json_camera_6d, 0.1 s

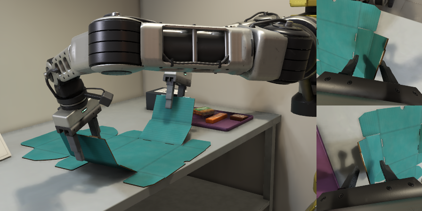R 51 2 1352, -14 99 -5, -50 -11 -86, 60. L -168 100 1005, 18 86 47, -48 50 -72, 60. Base. Camera 406, -3 -97 -23
{"right": {"position": [0.051, 0.002, 1.352], "rotation": [0.858, 0.096, -0.505, -0.495, -0.110, -0.862], "gripper": 0.060}, "left": {"position": [-0.168, 0.100, 1.005], "rotation": [0.855, 0.095, -0.509, -0.484, 0.496, -0.721], "gripper": 0.060}, "base": [0.000, 0.000, 0.000]}

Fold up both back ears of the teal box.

{"right": {"position": [0.045, -0.017, 1.353], "rotation": [0.858, 0.095, -0.505, -0.503, -0.047, -0.863], "gripper": 0.080}, "left": {"position": [-0.175, 0.081, 1.000], "rotation": [0.856, 0.099, -0.508, -0.493, 0.457, -0.740], "gripper": 0.080}, "base": [0.000, 0.000, 0.000]}
